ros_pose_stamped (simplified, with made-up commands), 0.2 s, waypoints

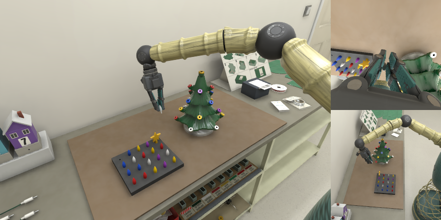R 834 65 990, -32 -2 -95, -7 -100 5, 11. Base. Camera 126 377 1466, 76 -37 -54, -47 -88 -5
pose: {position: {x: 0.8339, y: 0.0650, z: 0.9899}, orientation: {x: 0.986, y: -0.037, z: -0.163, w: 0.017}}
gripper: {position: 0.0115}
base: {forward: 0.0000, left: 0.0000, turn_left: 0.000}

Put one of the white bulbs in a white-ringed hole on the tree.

pose: {position: {x: 0.8577, y: 0.0137, z: 0.9876}, orientation: {x: 0.980, y: -0.033, z: -0.193, w: 0.022}}
gripper: {position: 0.0000}
base: {forward: 0.0001, left: 0.0000, turn_left: 0.000}
